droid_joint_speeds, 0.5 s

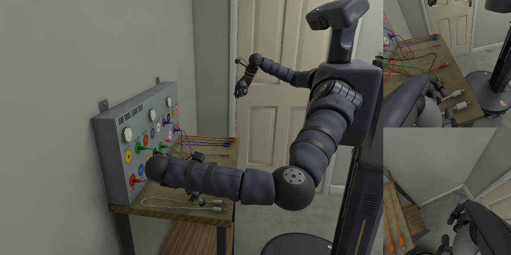R joints 55 70 -35 119 79 -97 91, 466 -302 1050, -8 52 -85, 70 -58 -42, 11, tips 17 28 106, 17 66 108, 6 43 74, -10 40 66, -22 39 60. L joints 31 64 -24 75 110 -107 -61, 394 430 905, -47 -12 -87, -26 97 1, 12, tips 18 -28 106, 17 -66 108, 6 -44 74, -10 -40 66, -21 -39 60. Torso joints 681. Base. Camera 170 988 1369, 40 -85 -35, -91 -41 -5

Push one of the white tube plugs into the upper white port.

[0.00, 0.00, 0.00, 0.00, 0.00, 0.00, 0.00, 0.89, 0.000, 0.000, 0.000, 0.000, 0.000, 0.000, 0.000, 0.000, 0.000, 0.000, 0.000, 0.000, 0.000, 0.000, 0.000, -0.10, 0.06, 0.04, 0.09, 0.02, 0.09, -0.07, 0.88, 0.000, 0.000, 0.000, 0.000, 0.000, 0.000, 0.000, 0.000, 0.000, 0.000, 0.000, 0.000, 0.000, 0.000, 0.000, 0.000, 0.000, 0.000, 0.000]
